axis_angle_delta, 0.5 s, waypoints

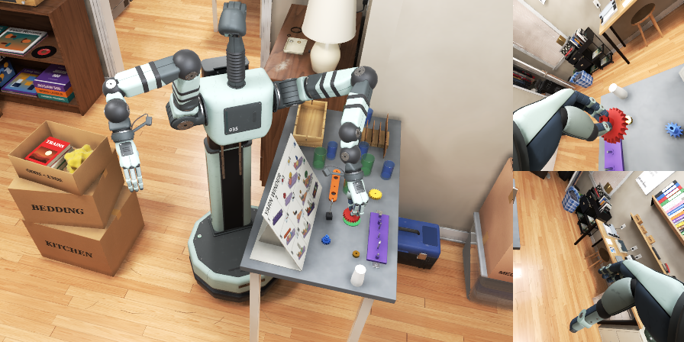R 381 -411 406, 0 0 -100, 100 0 0, 81, tips 13 -10 103, 18 89 104, 3 90 105, -11 90 102. L 556 261 196, 0 0 -100, -100 -4 0, 8, tips 13 -28 104, 20 -48 105, 5 -50 106, -9 -36 47. Base. Camera 1390 -383 1382, -67 23 -71, 32 95 1

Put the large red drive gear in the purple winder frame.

right position: 0.1 0.1 0.0; rotation: -0.68 0.73 0.05 0.1
left position: 5.5 7.9 -6.1; rotation: -0.23 -0.55 -0.80 8.0; gripper: 0.0; thumb: 0.1 -1.5 -0.6; index: -0.1 0.7 -0.3; middle: 0.0 1.1 -0.6; ring: 0.0 0.0 0.0
